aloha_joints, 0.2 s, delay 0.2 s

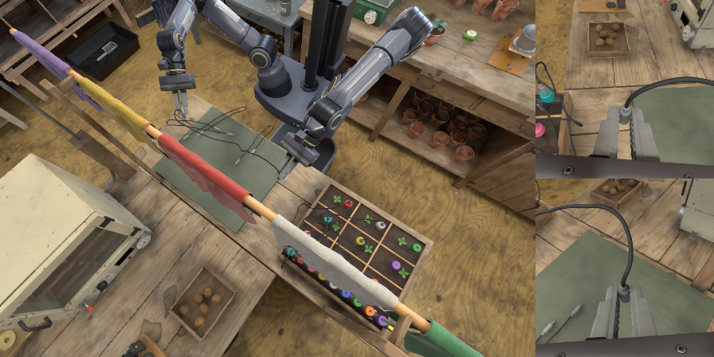R joints 70 35 97 97 138 -48 -13, 533 -211 294, 60 48 -64, 63 -78 0, 11. L joints 16 1 22 108 154 -21 6, 536 217 294, 78 -15 -60, -19 -98 0, 11. Torso joints 508. Base. Camera 792 393 1018, -28 -26 -92, -58 81 -5
[0.276, 0.026, 0.390, 1.888, 2.688, -0.369, 0.100, 0.10, 1.218, 0.617, 1.685, 1.698, 2.405, -0.845, -0.232, 0.10, 0.508, 0.000, 0.000, 0.000]

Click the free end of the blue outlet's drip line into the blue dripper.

[0.280, 0.025, 0.388, 1.888, 2.702, -0.367, 0.084, 0.00, 1.213, 0.613, 1.682, 1.699, 2.405, -0.844, -0.228, 0.00, 0.508, 0.000, 0.016, 0.000]
